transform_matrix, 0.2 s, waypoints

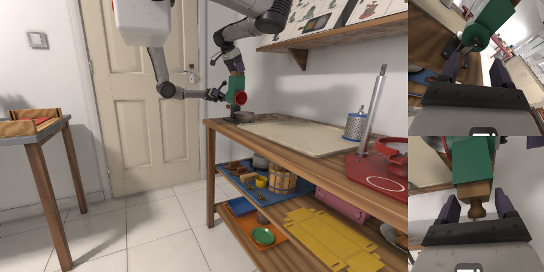R 450 62 1004, 49 5 -87, -10 100 0, 70. L 438 220 863, 8 -100 1, -86 -7 51, 62. Base. Camera -23 -861 953, 29 91 -29, 95 -30 0
right matrix: -0.864 -0.095 0.494 0.450 -0.082 0.995 0.048 0.062 -0.496 0.001 -0.868 1.004; gripper: 0.070
left matrix: 0.509 -0.856 0.084 0.438 0.053 -0.066 -0.996 0.220 0.859 0.512 0.012 0.863; gripper: 0.062
base: 0.000 0.000 0.000

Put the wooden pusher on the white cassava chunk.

right matrix: -0.864 -0.095 0.494 0.443 -0.083 0.995 0.048 0.062 -0.497 0.000 -0.868 1.014
left matrix: 0.509 -0.857 0.084 0.437 0.054 -0.066 -0.996 0.220 0.859 0.511 0.012 0.864
